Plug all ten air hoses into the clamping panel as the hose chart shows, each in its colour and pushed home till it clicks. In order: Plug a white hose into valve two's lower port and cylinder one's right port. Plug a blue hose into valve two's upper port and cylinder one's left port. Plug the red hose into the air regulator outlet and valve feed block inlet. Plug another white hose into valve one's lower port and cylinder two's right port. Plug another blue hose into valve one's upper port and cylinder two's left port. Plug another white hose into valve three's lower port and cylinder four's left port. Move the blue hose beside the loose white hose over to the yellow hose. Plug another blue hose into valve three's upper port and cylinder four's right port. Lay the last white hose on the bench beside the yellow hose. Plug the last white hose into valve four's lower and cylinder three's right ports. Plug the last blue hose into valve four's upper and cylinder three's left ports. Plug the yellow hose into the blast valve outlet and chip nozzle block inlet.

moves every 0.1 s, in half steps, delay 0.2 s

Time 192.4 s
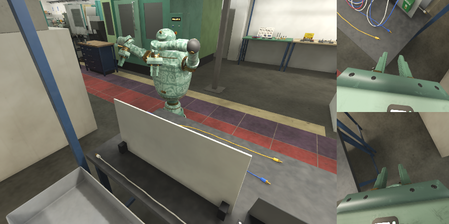C531 R393600606461585465434500575031e382564688 L473600538494583444401500511030e540549532

B502498502
B504496503
B506494504
B507493506
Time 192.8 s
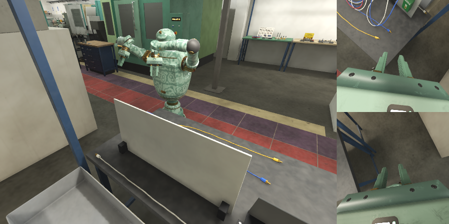C531 R393600606461585465434500575031e381564688 L473600538494583444401499510030e539549532

B509491507
B511489508
B512487510
B514485511
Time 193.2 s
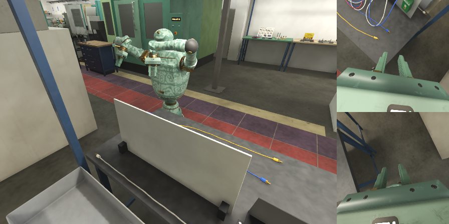C531 R388600603461585464432500573031e374564684 L469600536495583444400500508030e536549532

B516483512
B517482514
B518481515
B520479515
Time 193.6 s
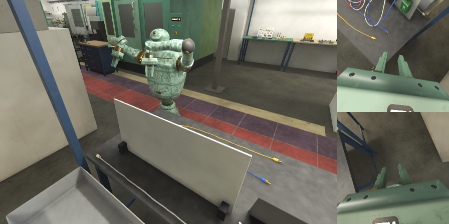C531 R381600598463585463430500571031e366564680 L464600534497583444400500505030e532549532

B521478517
B523477518
B524475519
B525474519
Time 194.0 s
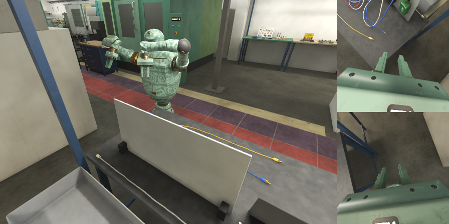C531 R369600589465585461426500567031e348564669 L456600530500583444400500499030e523549532

B526473520
B527472521
B528471522
B528470523
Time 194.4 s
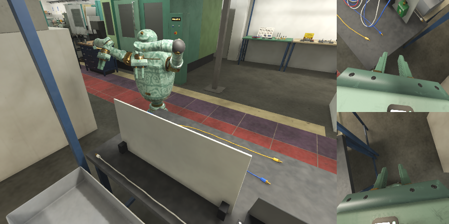C531 R357600578467585459422500562031e331564657 L447600524503583444400500493030e514549530

B529470523
B530469523
B531468524
B531468524
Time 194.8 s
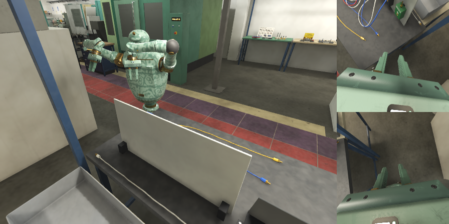C531 R344600565470585456418500557031e312564641 L437600518507583444401500486030e503549528

B531468524
B531468524
B531468525
B531468525
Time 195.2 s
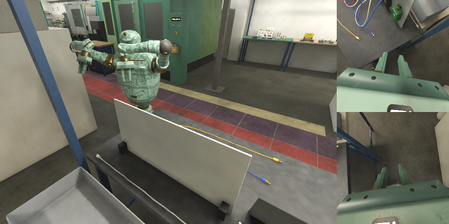C531 R331600550474585454414500550031e294564624 L427600510511583445402500479030e493549526

B531468524
B531468524
B531468524
B531468524
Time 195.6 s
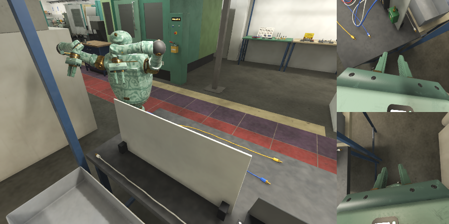C531 R319600534477585453410500544031e276564605 L418600501516583446404500472030e482549522

B530469523
B529470523
B528471522
B528471521
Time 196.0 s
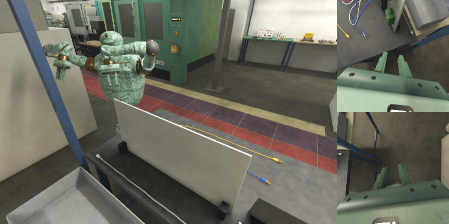C531 R308600518481585451407500537031e261564586 L410600492519583447406500465030e472549518

B527472521
B526473521
B525474519
B523476518
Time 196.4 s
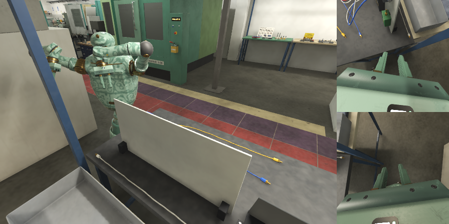C531 R300600503484585450405500531031e249564568 L403600484523583449409500459030e464549513

B522477518
B521478517
B520479515
B518481514
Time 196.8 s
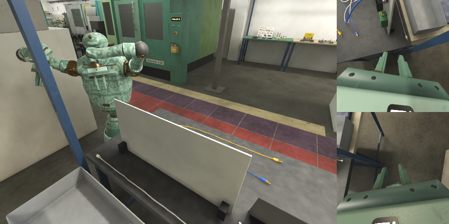C531 R294600490487585449403500526031e239564552 L398600477526583450411500454030e457549509

B517482513
B515484512
B514486511
B512487510
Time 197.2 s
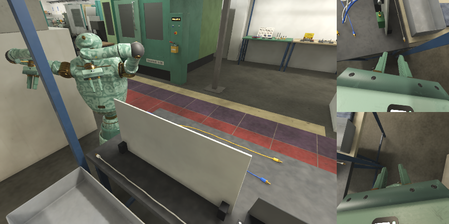C531 R290600480489585449402500522031e232564540 L394600471528583451413500450030e452549506

B510489508
B509491507
B507493506
B505494504
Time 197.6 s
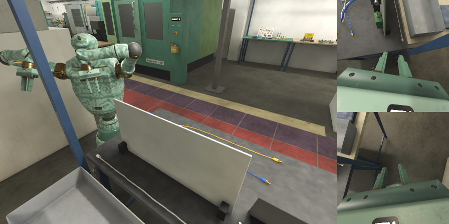C531 R287600474490585448402500519031e229564532 L392600467529583452414500448030e449549503

B504496503
hold
hold
hold
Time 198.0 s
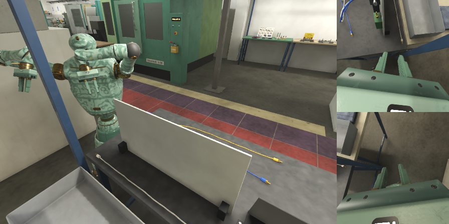C531 R287600471491585448402500518031e227564529 L391600466529583452415500447030e448549503

hold
hold
hold
hold
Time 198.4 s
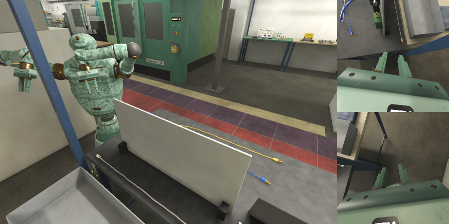C531 R287600471490585448402500519031e227564529 L392600466529583452415500447030e448549503

L502514486500502500500
L502532470498504498503
L504552452496508498500
L505562442496510498500
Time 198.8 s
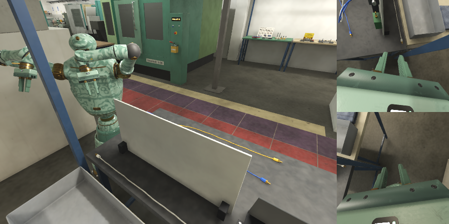C531 R287600471490585448402500519031e227564529 L392604463529582451414500449033e448551501

L505568436496510498500
L505572432494510498504
L505574432494510498500
L505574432494510498500
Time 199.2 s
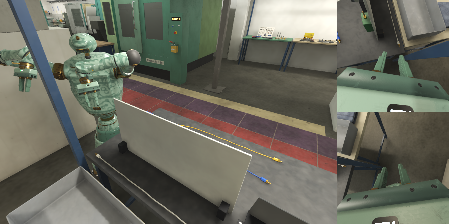C531 R287600471490585448402500519031e227564529 L393618449527581447411500455037e448561495

L505574432494510498500
L507576434496510498504
L507578436496510498500e498564478
L509578438494508500500
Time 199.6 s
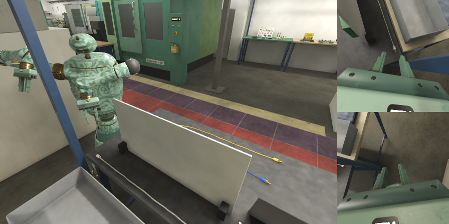C531 R287600471490585448402500519031e227564529 L394635433525579443408501461041e446572489

L511580442496506500500
L512580446496506500500
L512574456
L512564466498502500500
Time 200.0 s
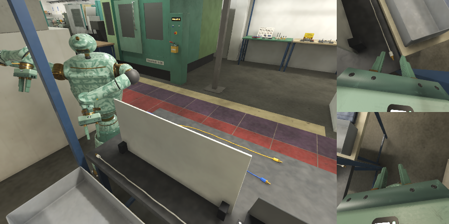C531 R287600471490585448402500519031e227564529 L396653420522577440406500465041e445586485

L510550474
L506536482
L504518492
hold
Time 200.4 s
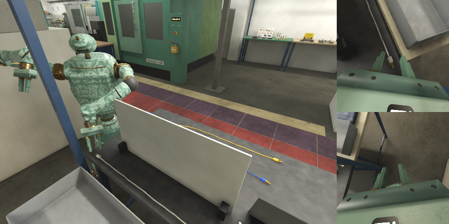C531 R287600471490585448402500519031e227564529 L398665414522577440406500466041e443594483

hold
hold
L498516500
L498532500
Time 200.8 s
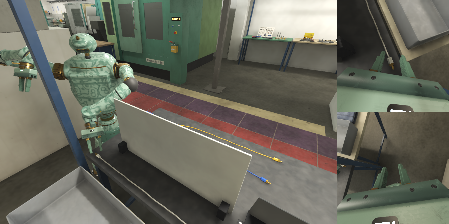C531 R287600471490585448402500519031e227564529 L398665414522577440406500466041e443594483

L498528502
L500516502
L500516502
L500520502
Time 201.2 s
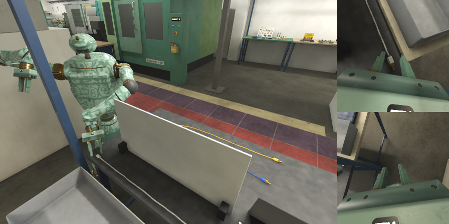C531 R287600471490585448402500519031e227564529 L398671414522577440406500466041e442598483

L500518500
L500512500
L500506502
hold
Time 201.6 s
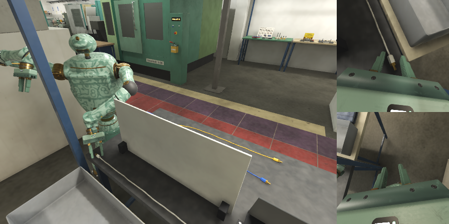C531 R287600471490585448402500519031e227564529 L398675414522577440406500466041e441600483

hold
L500500500500502500460
hold
hold
hold
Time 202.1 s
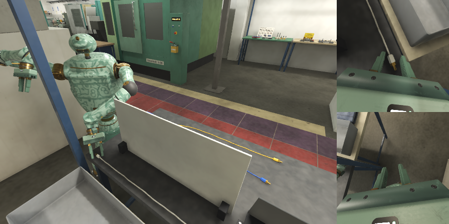C531 R287600471490585448402500519031e227564529 L398675414522576439406500466036e441601483

hold
hold
L494484518
L488464534
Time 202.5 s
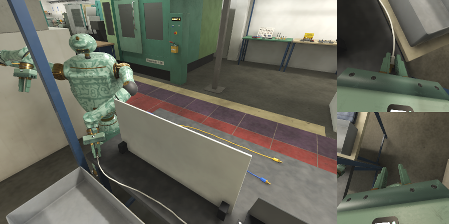C531 R287600471490585448402500519031e227564529 L398675414521576439406500467015e441601483

L486440548500504500500
L487422556500508500500
L487412560502510500500e532442518
L487408562502510500500
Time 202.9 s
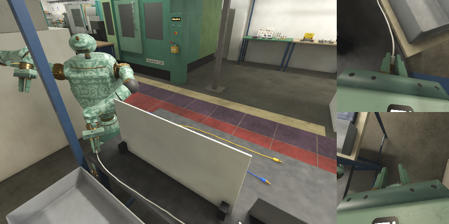C531 R287600471490585448402500518031e227564529 L395666422520576439405500469015e446591485

L487406562502510500500
L487404560502508500500
L487402558504504500500
L486402554504500500500
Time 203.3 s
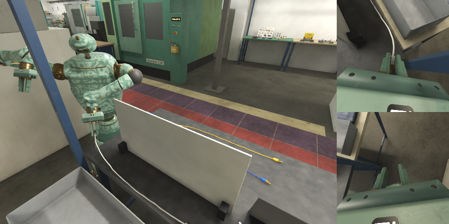C531 R287600471490585448402500518031e227564529 L393646435515577438403500477015e452578490

L486400552506494502500
L486400552508492502500
L484398550508488502500
L484398548508486502500
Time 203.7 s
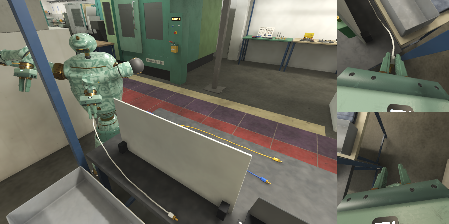C531 R287600471490585448402500519031e227564529 L390625447515579441403499475015e452564495

L484396546510484502500
L484398546510484504500e478446526
L486406544510484504500
L488416538508486504500
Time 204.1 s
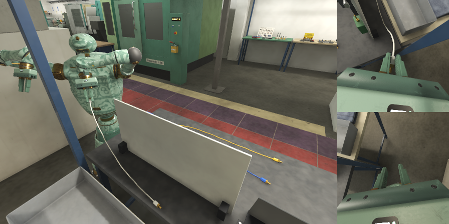C531 R287600471490585448402500519031e227564529 L387603458519583448406500466015e448551501

L490434530506490502500
L492452520504492502500
L496474510
hold
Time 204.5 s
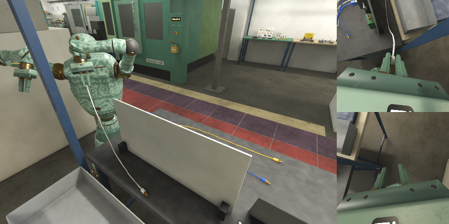C531 R287600471490585448402500519031e227564529 L385587465522586455410500457015e444543506

hold
hold
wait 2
B499501500
B497503499
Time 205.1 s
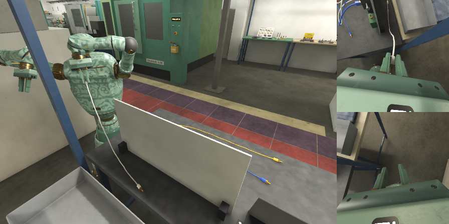C531 R287600471490585448402500519031e227564529 L385585466522587455410500456015e444542507

B495506499
B494508499
B492510498
B489513497
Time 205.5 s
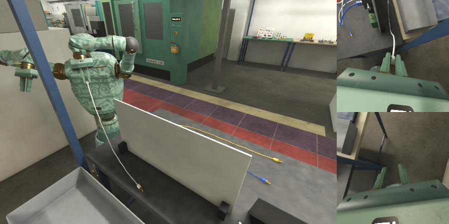C531 R289600473490585448402500519031e229564531 L387585468522587455410500456015e446542508

B487515497
B486517497
B484519496
B482521495
